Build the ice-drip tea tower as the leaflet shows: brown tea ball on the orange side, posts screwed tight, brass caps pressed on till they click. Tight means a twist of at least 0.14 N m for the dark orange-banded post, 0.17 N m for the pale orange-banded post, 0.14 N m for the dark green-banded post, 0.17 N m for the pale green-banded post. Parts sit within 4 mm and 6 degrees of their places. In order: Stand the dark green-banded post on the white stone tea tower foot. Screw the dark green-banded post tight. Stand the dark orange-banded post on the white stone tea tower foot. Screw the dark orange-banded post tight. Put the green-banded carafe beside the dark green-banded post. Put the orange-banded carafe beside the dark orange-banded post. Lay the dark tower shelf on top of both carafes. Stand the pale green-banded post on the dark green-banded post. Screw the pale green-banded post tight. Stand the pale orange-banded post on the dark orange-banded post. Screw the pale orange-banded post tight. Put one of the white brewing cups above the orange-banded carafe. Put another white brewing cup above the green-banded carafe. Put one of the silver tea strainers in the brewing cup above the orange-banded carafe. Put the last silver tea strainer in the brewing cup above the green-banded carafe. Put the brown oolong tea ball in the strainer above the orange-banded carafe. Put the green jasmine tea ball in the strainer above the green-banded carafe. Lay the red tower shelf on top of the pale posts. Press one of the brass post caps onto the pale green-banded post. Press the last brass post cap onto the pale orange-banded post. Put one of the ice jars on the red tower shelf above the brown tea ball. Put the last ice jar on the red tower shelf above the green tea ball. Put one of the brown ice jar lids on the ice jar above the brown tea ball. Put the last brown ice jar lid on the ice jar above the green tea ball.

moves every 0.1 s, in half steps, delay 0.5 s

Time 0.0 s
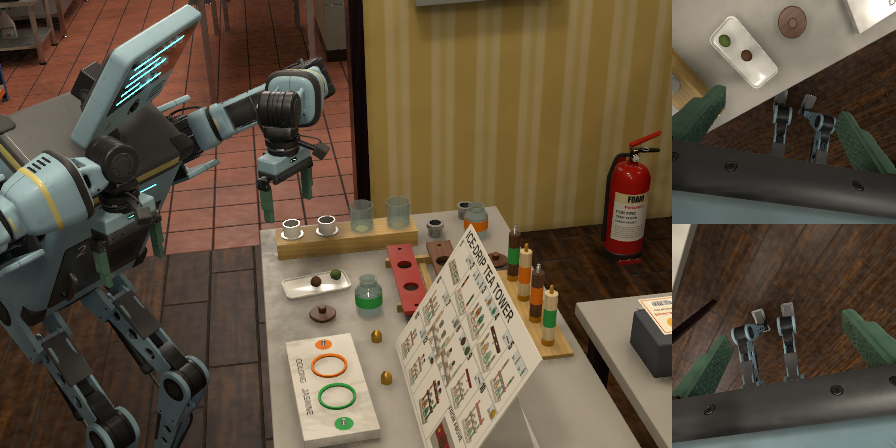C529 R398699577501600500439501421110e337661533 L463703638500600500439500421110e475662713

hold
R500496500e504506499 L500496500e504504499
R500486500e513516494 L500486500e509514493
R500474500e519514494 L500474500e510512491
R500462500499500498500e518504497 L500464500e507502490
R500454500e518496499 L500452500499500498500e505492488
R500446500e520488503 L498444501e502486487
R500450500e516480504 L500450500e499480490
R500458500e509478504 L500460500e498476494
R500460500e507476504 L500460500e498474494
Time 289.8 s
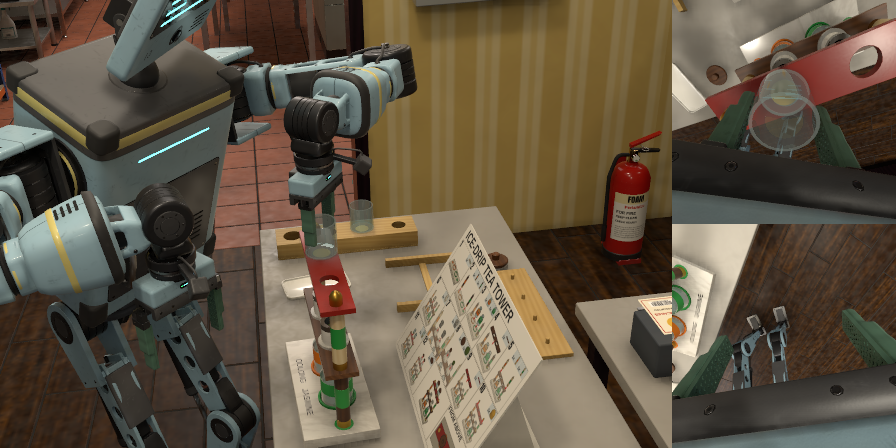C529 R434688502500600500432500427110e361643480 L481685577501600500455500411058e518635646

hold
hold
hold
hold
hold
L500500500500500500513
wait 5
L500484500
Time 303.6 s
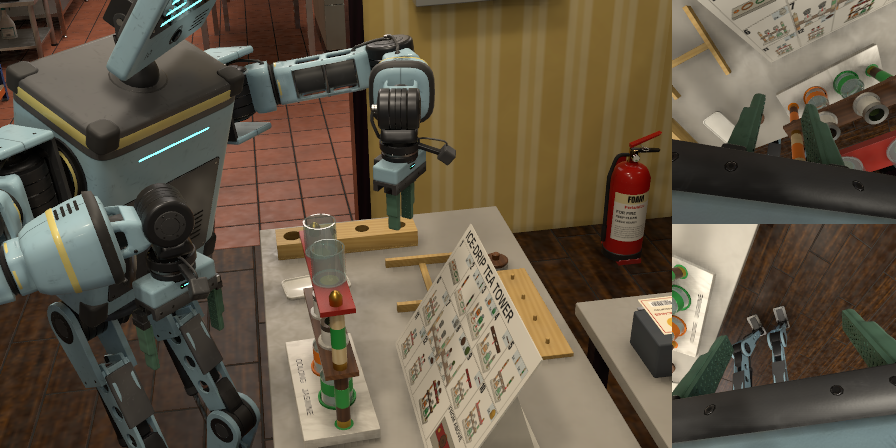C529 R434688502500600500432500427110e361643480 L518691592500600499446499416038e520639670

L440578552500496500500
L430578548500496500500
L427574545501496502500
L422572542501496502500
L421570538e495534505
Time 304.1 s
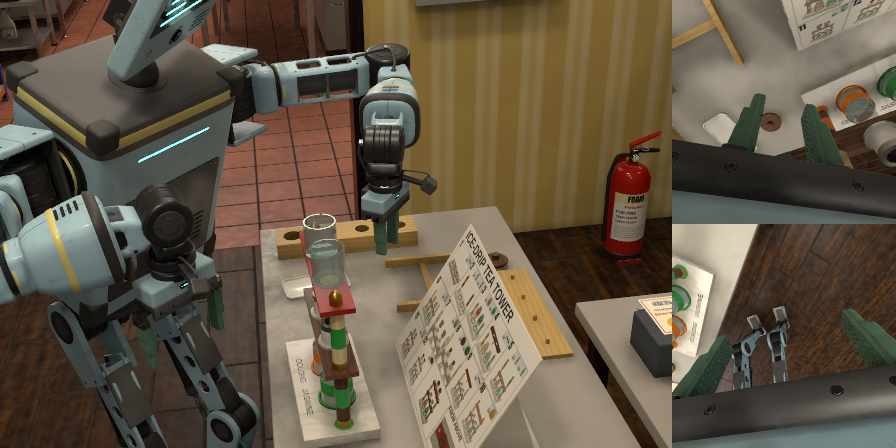C529 R434688502500600500432500427110e361643480 L511712608500600500450500413038e518647684

L426564533500498500500
L435554526500498500500
L453540519500498500500
L470530512
L487516506
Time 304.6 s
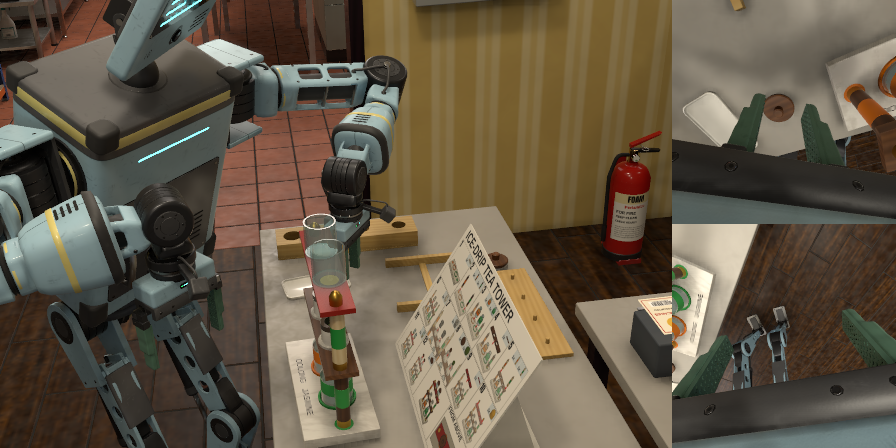C529 R434688502500600500432500427110e361643480 L491733621500600500453500412038e515657692

hold
L500500500
hold
L500502500
L500516500
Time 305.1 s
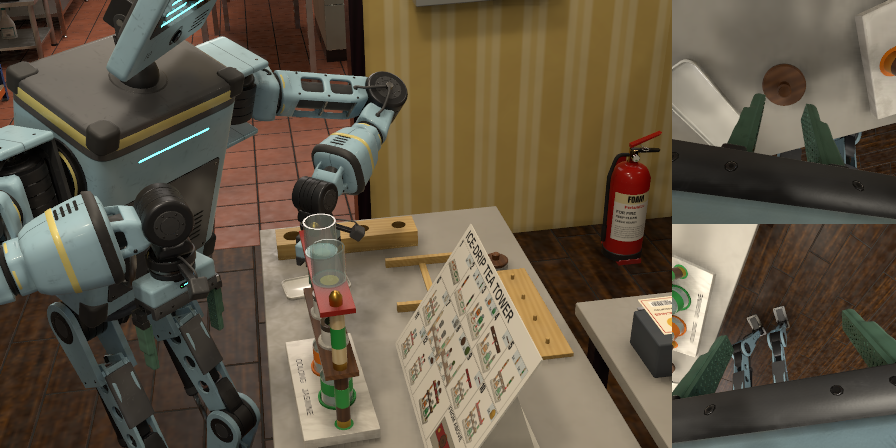C529 R434688502500600500432500427110e361643480 L477746626500600500454500411038e514666691

L500534500
L500546500
L500550500
L500542500
L500530500
hold
L500504500
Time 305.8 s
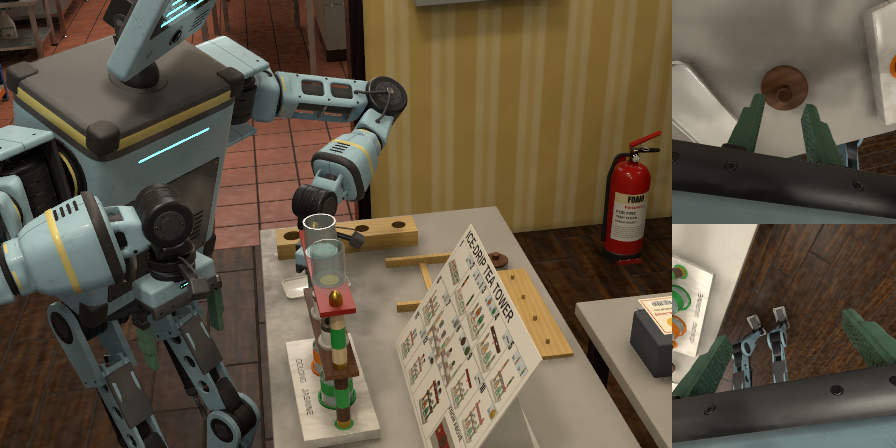C529 R434688502500600500432500427110e361643480 L477752626500600500454500411038e514670689

hold
L500500500500500500474
hold
hold
hold
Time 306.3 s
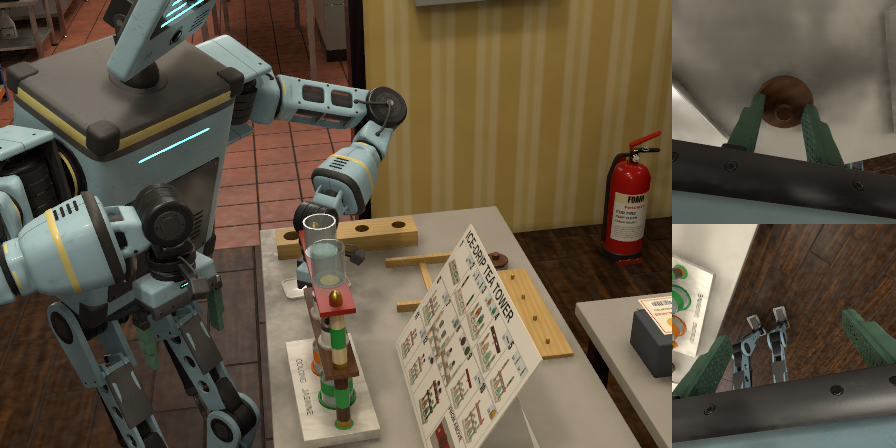C529 R434688502500600500432500427110e361643480 L477759626500600500454500411038e513673688

hold
hold
L500500500500500500494
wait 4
L502480499e504484499
L510458497
L533442493
L559434488502502499500
L576426483
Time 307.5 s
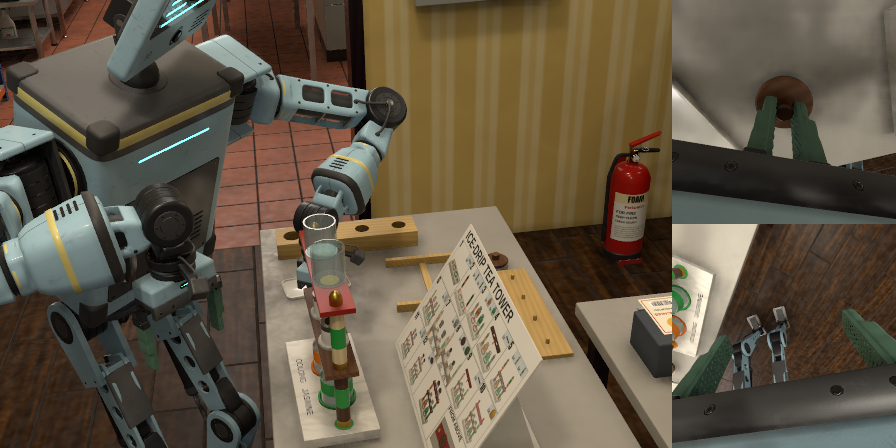C529 R434688502500600500432500427110e361643480 L477759626500600500454500411016e513673688

L585424478500504500500
L586422474
L585420470500504500500
L578418466500504500500
L572414461500504500500e511458478
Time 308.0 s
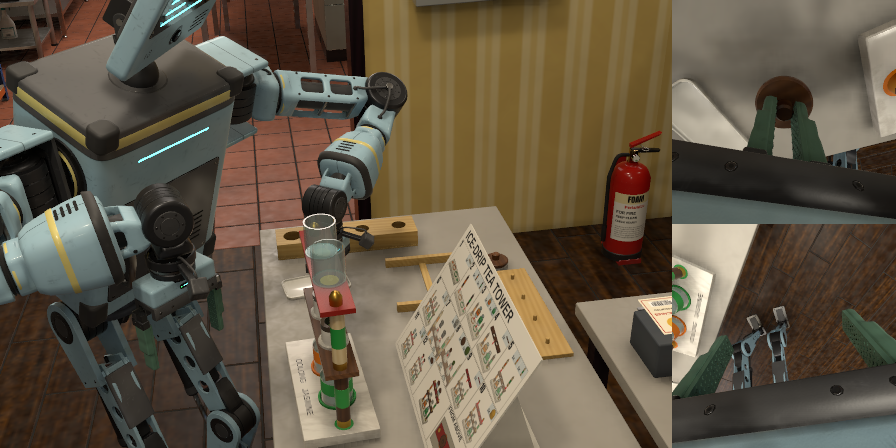C529 R434688502500600500432500427110e361643480 L484747625500600500454500411016e514665691

L562408454499504498500
L548404449499506498500
L528402444502506499500
L512402439500506500500
L490404434500506500500e509454435
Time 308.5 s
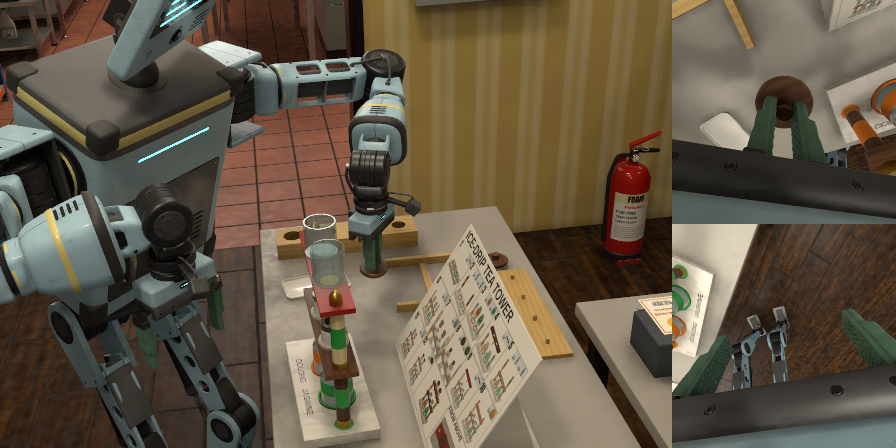C529 R434688502500600500432500427110e361643480 L507725617499600500451500413016e515653693

L469408434500506500500e505450434
L450414433e501454429
L438422434500504500500e497456428
L428430437500504500500e492458427
L421436441500504500500e487456429
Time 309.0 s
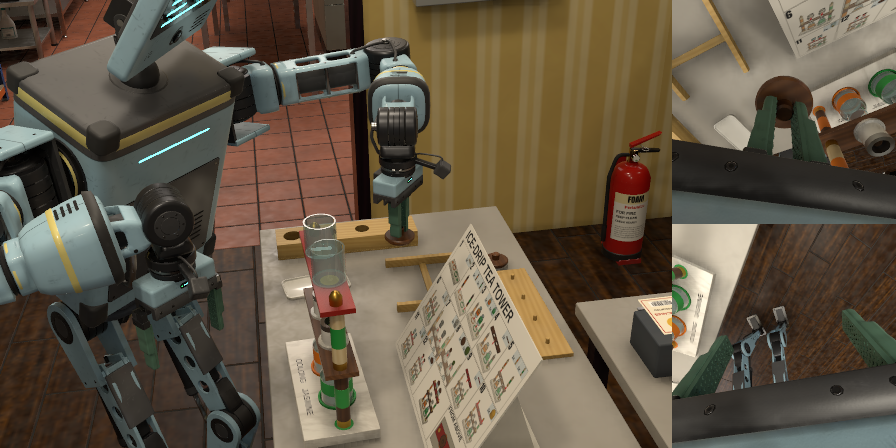C529 R434688502500600500432500427110e361643480 L518696601500600500445500416016e519640677

L421448447500504500500
L427458454498504501500
L445476466
L463488477
L482494488
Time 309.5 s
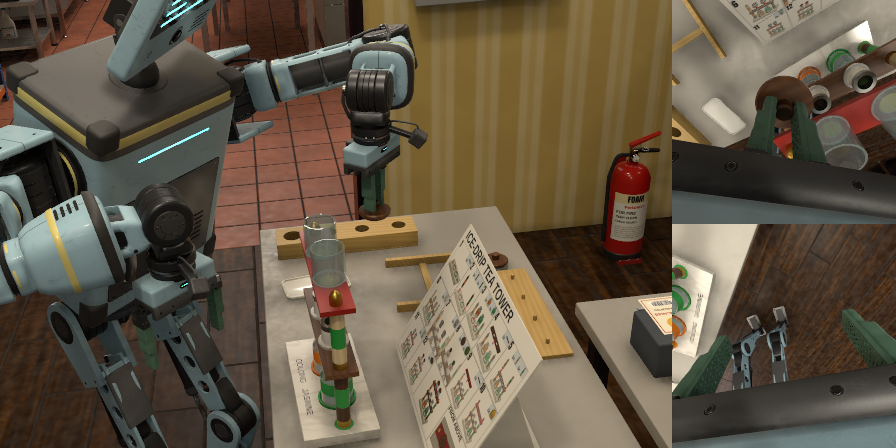C529 R434688502500600500432500427110e361643480 L501673584500600500442500419016e518627657

L495498497
hold
hold
L490508509
L480518516
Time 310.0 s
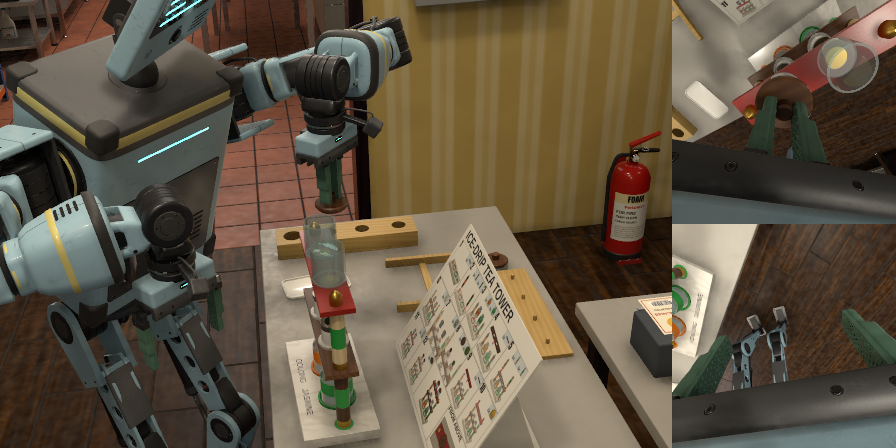C529 R434688502500600500432500427110e361643480 L486666574500600500440500420016e514622646

L480526516
L485532513502502501500
L491530507e502506501
L496524501500500500500
L498518501
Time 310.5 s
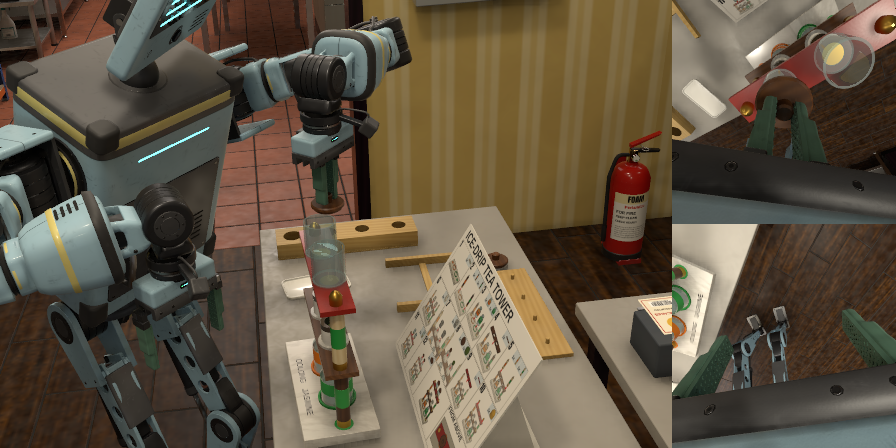C529 R434688502500600500432500427110e361643480 L484667575500600499440500420016e515623647

L500514500
L501510502
hold
hold
L500500500500500500500
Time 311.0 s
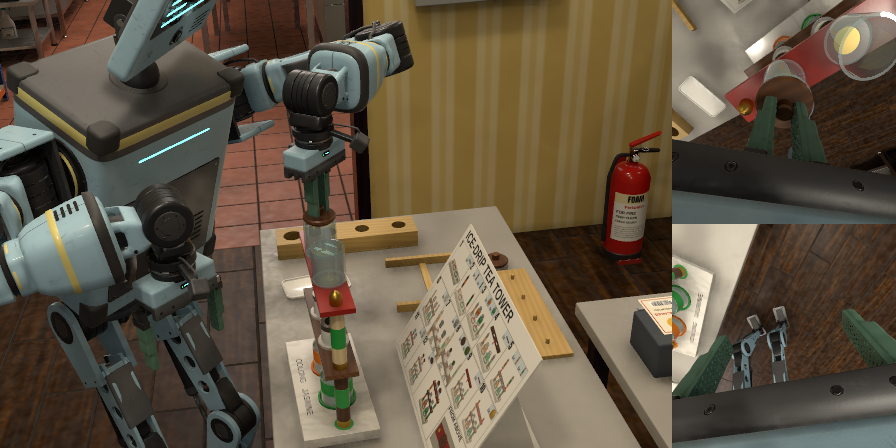C529 R434688502500600500432500427110e361643480 L481674577500600500440500420016e515625647

hold
hold
hold
L500500500500500500512
hold
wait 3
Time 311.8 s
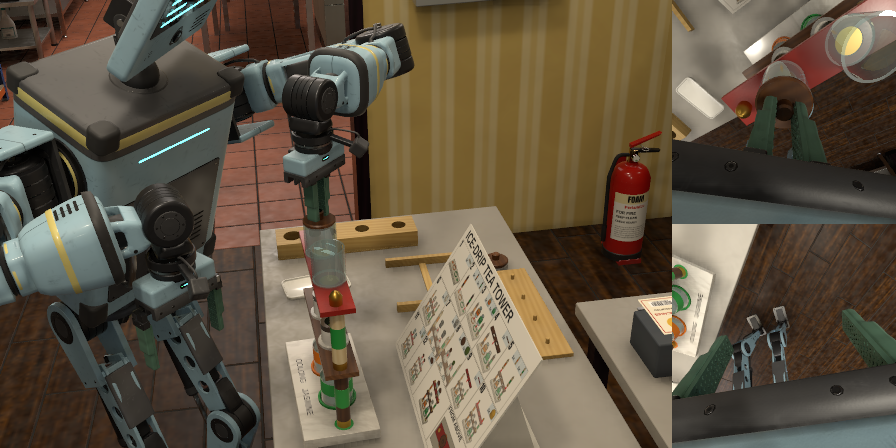C529 R434688502500600500432500427110e361643480 L481675577500600500440500420016e516626647

hold
L500480500
L502458501
L511432509500498500500
L523420523502494499510
L548442547500490500500e502482560
L571480569500486500500e509500585
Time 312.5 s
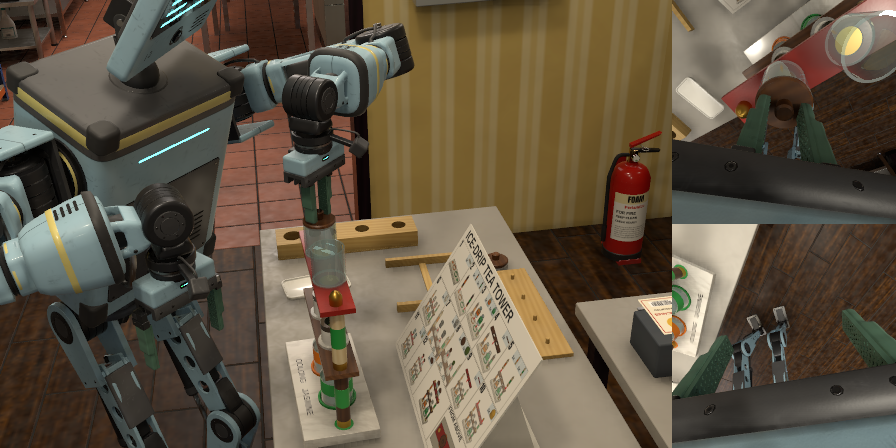C529 R434688502500600500432500427110e361643480 L481675577500600500440500420028e516626647

L583512581500484500500
L581534581502482499500
L578548578502484499500
L575552575500484500500
L572558573500484500500e492542585
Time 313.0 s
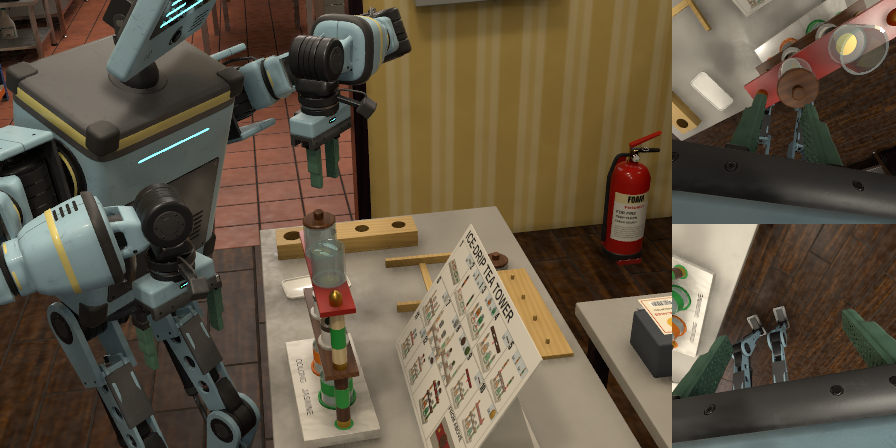C529 R434688502500600500432500427110e361643480 L489659585500600500444500417038e516620659

L572562573502484499500e487534578
L572564571502486499500
L571564569500486500500
L570570572500484500500
L569568570501486498500
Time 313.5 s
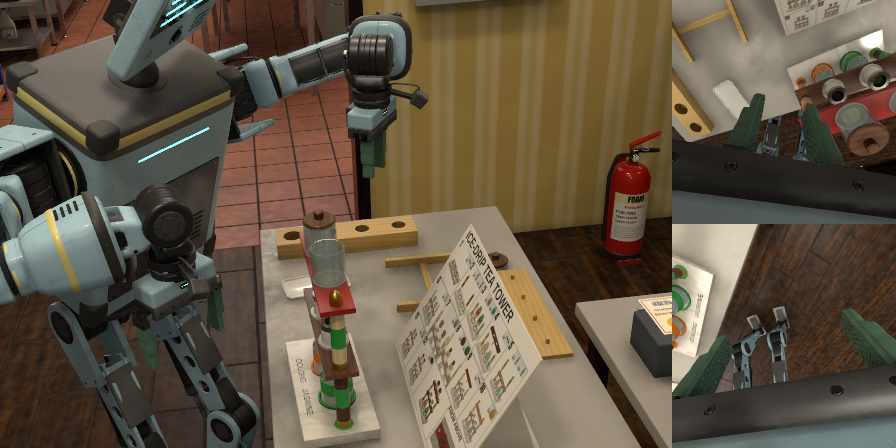C529 R434688502500600500432500427110e361643480 L509668604500600500457500410038e517630680

L569570568501486498500
L568572566500486500500
L569574568500486500500
L566574567501486498500
L564574567501486498500
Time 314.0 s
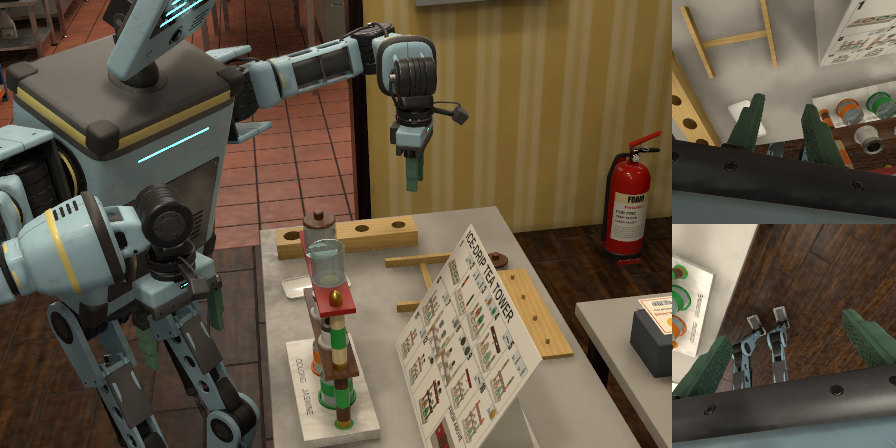C529 R434688502500600500432500427110e361643480 L531688626500600500472500404038e511642702

L566574565500486500500e497510505
L566576565500486500500
L565576563499486498500
L563580563499486498500
L563580561501488498500
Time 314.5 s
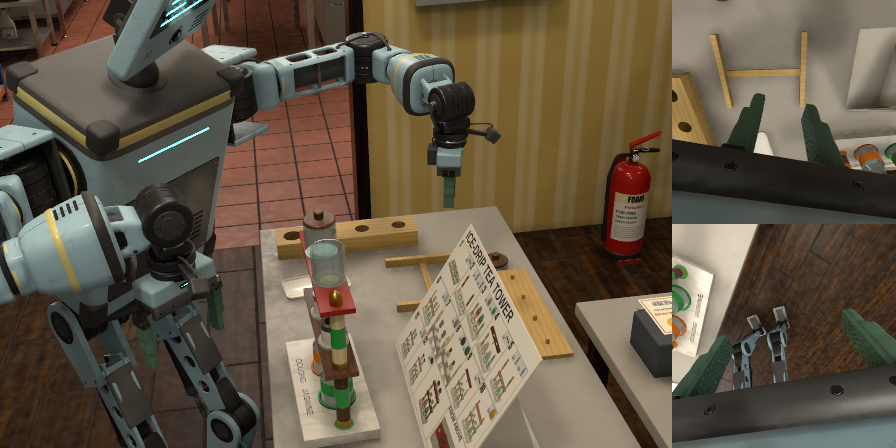C529 R434688502500600500432500427110e361643480 L550709644500600500485500401038e507649709

L557576555501488498500
L548570547499490498500
L533554530499494498500
L521536517500496500500
L510518506
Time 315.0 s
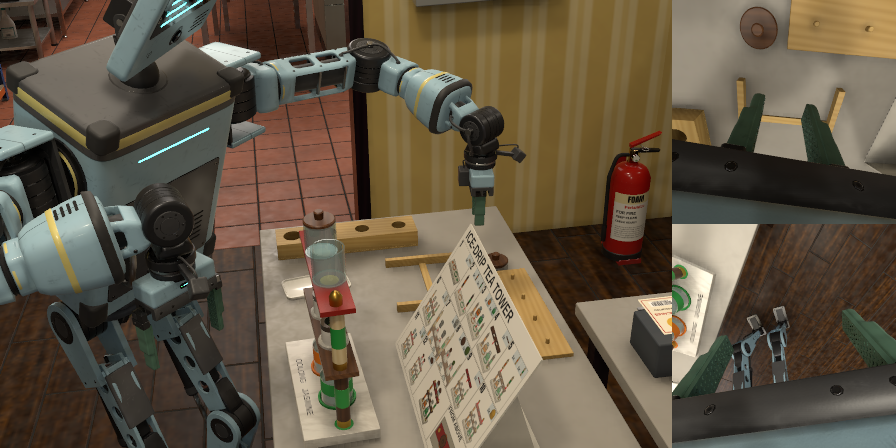C529 R434688502500600500432500427110e361643480 L566728660499600500497500400038e508652708

hold
hold
L500500500
L500504500
L499518496499500498500
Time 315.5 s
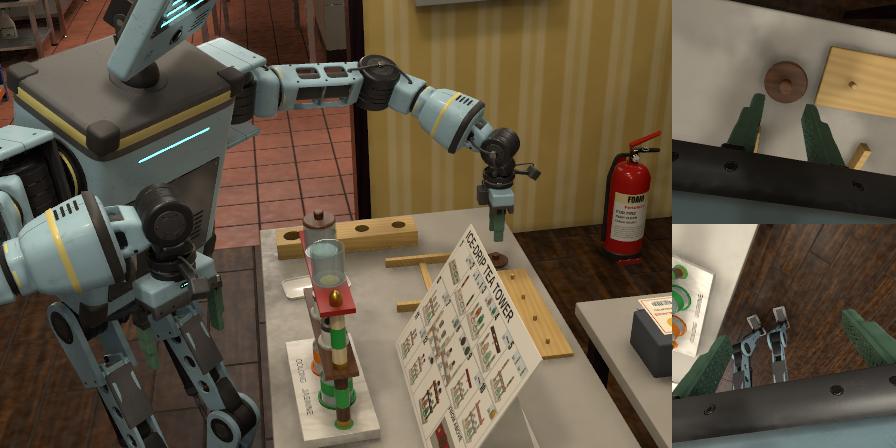C529 R434688502500600500432500427110e361643480 L578745672499600500505500400038e512660699

L498532494
L499544496
L499550496
L499544498
L500530500
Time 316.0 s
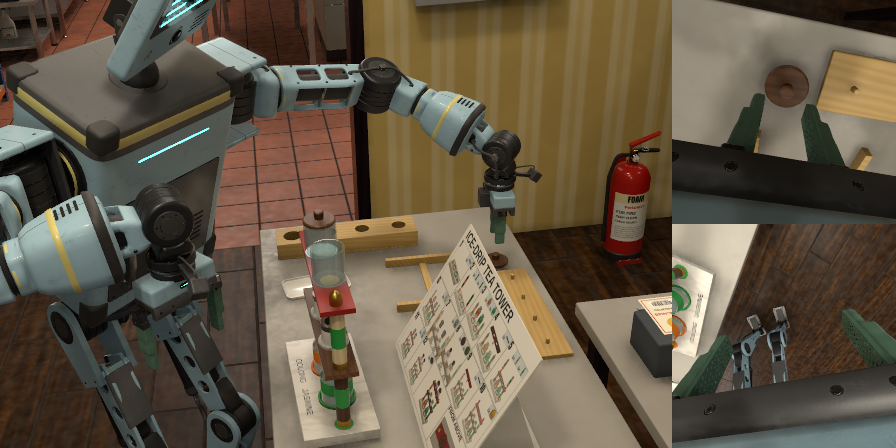C529 R434688502500600500432500427110e361643480 L578746672500600500505500400038e512660699

L500514500
hold
hold
L500500500500500500474
hold
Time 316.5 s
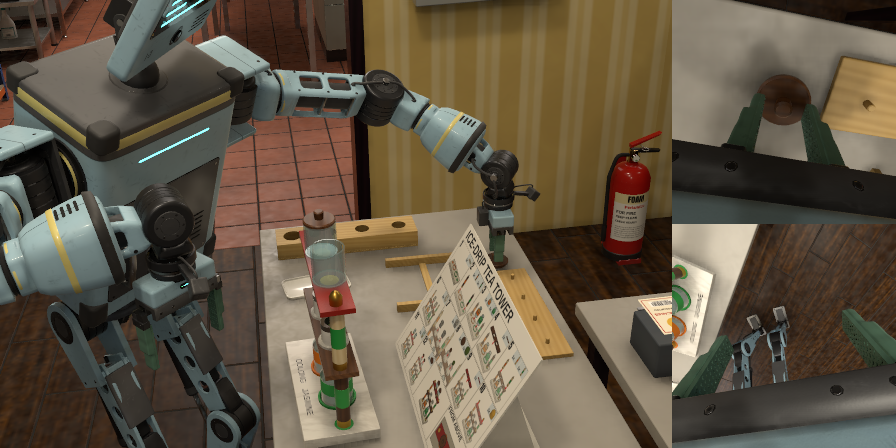C529 R434688502500600500432500427110e361643480 L578759671500600500505500400038e513667694

hold
hold
L500500500500500500493
hold
hold
L500480500500500500504
